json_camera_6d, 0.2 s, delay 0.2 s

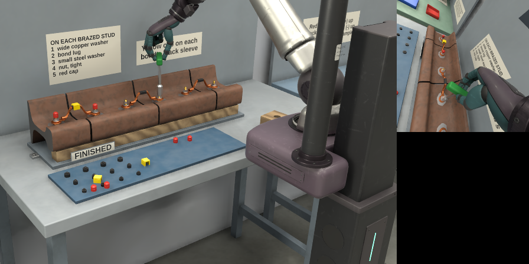R -128 -248 1732, -3 90 43, -99 2 -11, 14, tips 16 33 124, 23 62 125, 6 62 125, -10 43 56, -22 42 51. Base. Camera 1539, 4 -91 -41
{"arm": {"position": [-0.128, -0.248, 1.732], "rotation": [0.108, 0.427, -0.898, -0.994, 0.016, -0.112], "gripper": 0.014, "thumb": [0.016, 0.033, 0.124], "index": [0.023, 0.062, 0.125], "middle": [0.006, 0.062, 0.125], "ring": [-0.010, 0.043, 0.056], "little": [-0.022, 0.042, 0.051]}, "base": [0.000, 0.000, 0.000]}

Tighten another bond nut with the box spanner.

{"arm": {"position": [-0.128, -0.243, 1.733], "rotation": [-0.597, 0.313, -0.739, -0.802, -0.271, 0.533], "gripper": 0.000, "thumb": [0.018, 0.060, 0.113], "index": [0.022, 0.047, 0.120], "middle": [0.006, 0.049, 0.119], "ring": [-0.010, 0.043, 0.056], "little": [-0.021, 0.042, 0.051]}, "base": [0.000, 0.000, 0.000]}
